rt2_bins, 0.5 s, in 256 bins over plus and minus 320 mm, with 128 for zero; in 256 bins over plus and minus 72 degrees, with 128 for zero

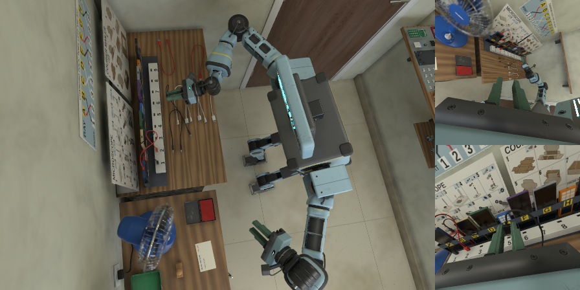R 613 -302 161, 96 -5 -28, -10 -98 -17, 15. L 429 344 430, 39 -75 -53, -35 -66 67, 22. Base. Camera 669 304 1436, -17 -25 -95, -97 22 11

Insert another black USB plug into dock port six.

0 151 118 103 115 133 128 254 128 128 128 128 128 128 204 128 128 128
